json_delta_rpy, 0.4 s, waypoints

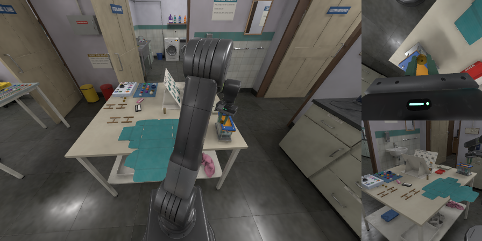R 468 -305 186, 0 1 -100, 67 75 1, 23. Base. Head -4 40. Camera -84 -8 674, 76 -5 -64, -7 -100 0

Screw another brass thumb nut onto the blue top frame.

{"arm": {"position": {"x": -0.3, "y": -27.0, "z": -3.6}, "rotation": {"roll": -0.6, "pitch": 0.1, "yaw": -3.0}, "grip": 0.00}, "base": {"forward": 0.0, "left": -0.1, "turn_left": 0.0}, "head": {"pan": 0.1, "tilt": 0.0}}
